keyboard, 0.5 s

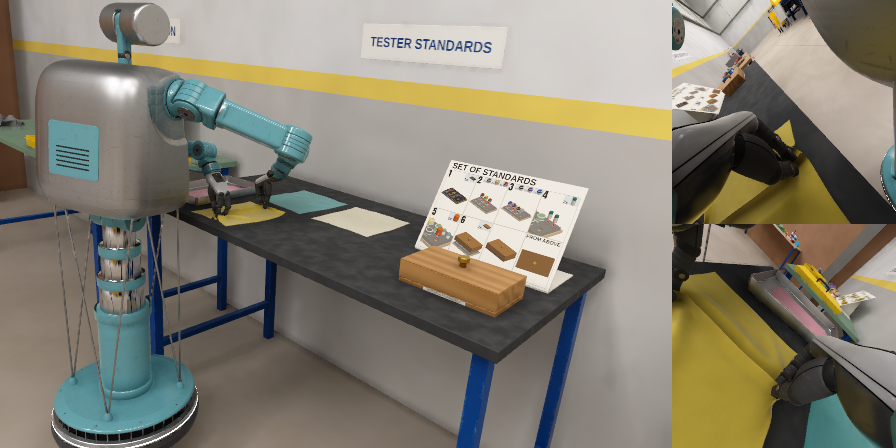R -222 532 1856, 0 100 0, -75 0 67, 0, tips 15 41 125, 17 55 125, 2 48 125. L -355 532 1707, 1 100 0, -75 1 67, 0, tips 15 -37 125, 22 -49 125, 2 -48 126. Base. Camera 548, 2 30 95, 100 -8 0

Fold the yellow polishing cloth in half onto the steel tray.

R> d1 r10 L> r10
